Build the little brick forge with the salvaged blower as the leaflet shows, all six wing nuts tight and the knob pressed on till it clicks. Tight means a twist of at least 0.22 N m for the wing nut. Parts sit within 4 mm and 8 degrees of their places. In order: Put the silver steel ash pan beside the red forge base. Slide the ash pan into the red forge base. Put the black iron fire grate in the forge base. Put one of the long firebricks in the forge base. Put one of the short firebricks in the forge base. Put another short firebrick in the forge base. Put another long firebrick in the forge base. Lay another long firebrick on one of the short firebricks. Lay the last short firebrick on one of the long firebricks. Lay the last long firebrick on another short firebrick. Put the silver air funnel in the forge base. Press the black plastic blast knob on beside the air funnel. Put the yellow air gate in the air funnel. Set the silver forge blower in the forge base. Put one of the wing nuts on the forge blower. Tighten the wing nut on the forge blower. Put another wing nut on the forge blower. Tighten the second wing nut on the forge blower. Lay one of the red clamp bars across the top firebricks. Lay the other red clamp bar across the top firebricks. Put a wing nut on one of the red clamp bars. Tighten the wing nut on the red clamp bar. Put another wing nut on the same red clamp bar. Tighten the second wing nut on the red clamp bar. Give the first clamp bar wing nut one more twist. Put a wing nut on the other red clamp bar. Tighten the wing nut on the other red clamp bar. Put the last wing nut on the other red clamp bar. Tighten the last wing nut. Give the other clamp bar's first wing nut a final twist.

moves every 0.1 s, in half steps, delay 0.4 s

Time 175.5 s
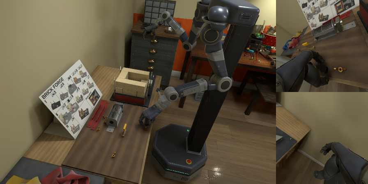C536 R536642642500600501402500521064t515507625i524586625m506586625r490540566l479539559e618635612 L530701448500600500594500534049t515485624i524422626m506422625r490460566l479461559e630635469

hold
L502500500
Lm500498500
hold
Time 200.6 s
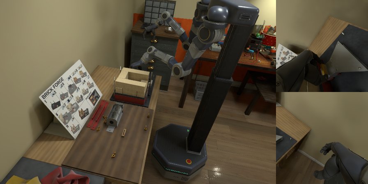C536 R536642642500600500402500521064t515507625i524586625m506586625r490540566l479539559e618635612 L509688560494595470598500480022t515479625i515428625m506455563r490458556l478459551e580636502

Lt501501500i500499500r501501500
Lt500502500i499498500
Lt500503500i500497500
Lt500504500i500496500
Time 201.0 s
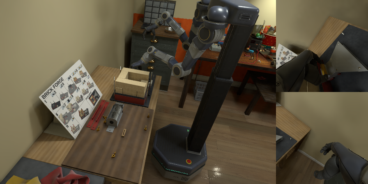C536 R536642642500600500402500521064t515507625i524586625m506586625r490540566l479539559e618635612 L509688560494595471598500480022t514479625i515428625m506455563r490457556l478459551e580636503

Lt500508500i500493500m500501505r500502503l500500503
Lt500506500m500501506r500502506l500501503
Lm500500506l501502506
Lm500500506l500501504
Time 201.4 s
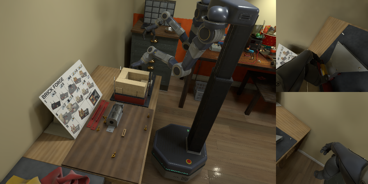C536 R536642642500600500402500521064t515507625i524586625m506586625r490540566l479539559e618635612 L509688560494595471598500480026t515482625i515425625m506455563r491458556l478459551e580636503

Lm500500506r499500502l500500503
Lr499500502l500500502
hold
Lr500500502
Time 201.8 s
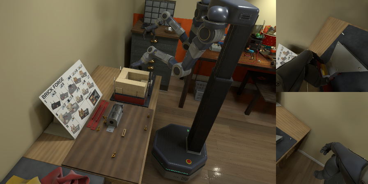C536 R536642642500600500402500521064t515507625i524586625m506586625r490540566l479539559e618635612 L509688560494595471598500480035t514488625i514419625m506456569r491460562l479460555e580636503

Lr500500502l500500501
L502496498
L502482498
L502468498l501500501e506498506
L502466498
L502470498
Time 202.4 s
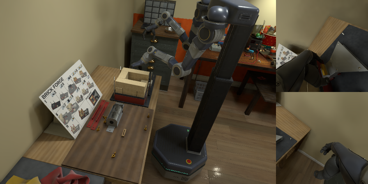C536 R536642642500600500402500521064t515507625i524586625m506586625r490540566l479539559e618635612 L509688560494595471598500480036t514488625i514419625m506456574r490460565l478460558e580636503

L502482498
hold
hold
Li501499500
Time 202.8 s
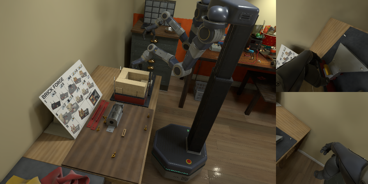C536 R536642642500600500402500521064t515507625i524586625m506586625r490540566l479539559e618635612 L509683560494595471598500480036t515488625i514419625m506456574r490460566l479460559e581636503

Lt500502500i501496501m500500504
Lt500510501i504488501m499497522
Lt500518500i505484501m498475543
Lt501520498i506481498m499451544
Lt501514498i506487498m501442528
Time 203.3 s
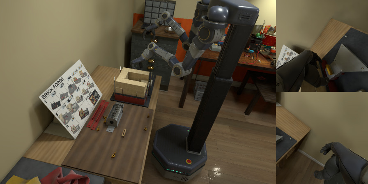C536 R536642642500600500402500521064t515507625i524586625m506586625r490540566l479539559e618635612 L509681560494595471598500480036t515488625i515418625m506456574r490460566l479460560e581636503

Lm502463508
Lm501481500
Lt500501500
hold
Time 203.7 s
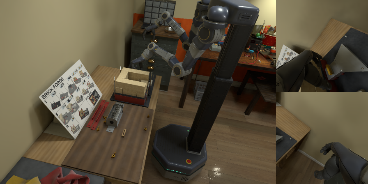C536 R536642642500600500402500521064t515507625i524586625m506586625r490540566l479539559e618635612 L509681560494595471598500480081t515507624i521398625m504423622r490460566l479460560e581636503

hold
L502464496t500496501i500504500m500504500
L500430496t500493502i500505501m500505500
L499410490i500504500m500505500
